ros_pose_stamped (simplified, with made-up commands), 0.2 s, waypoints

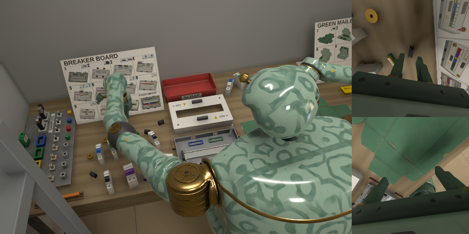R 362 -291 952, 0 0 -100, -67 -74 0, 110. L 645 351 858, -1 0 -100, 84 -55 -1, 28. Base. Camera -211 337 1761, 65 -17 -74, -30 -95 -5
right_pose: {position: {x: 0.3619, y: -0.2914, z: 0.9522}, orientation: {x: -0.934, y: 0.357, z: 0.002, w: 0.001}}
right_gripper: {position: 0.1100}
left_pose: {position: {x: 0.6446, y: 0.3513, z: 0.8584}, orientation: {x: -0.880, y: -0.475, z: 0.005, w: 0.001}}
left_gripper: {position: 0.0281}
base: {forward: 0.0000, left: 0.0000, turn_left: 0.000}

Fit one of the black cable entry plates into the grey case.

right_pose: {position: {x: 0.3621, y: -0.2920, z: 0.9524}, orientation: {x: -0.936, y: 0.353, z: 0.000, w: -0.001}}
left_pose: {position: {x: 0.6457, y: 0.3515, z: 0.8529}, orientation: {x: -0.881, y: -0.473, z: -0.001, w: 0.001}}
base: {forward: 0.0001, left: 0.0000, turn_left: 0.001}
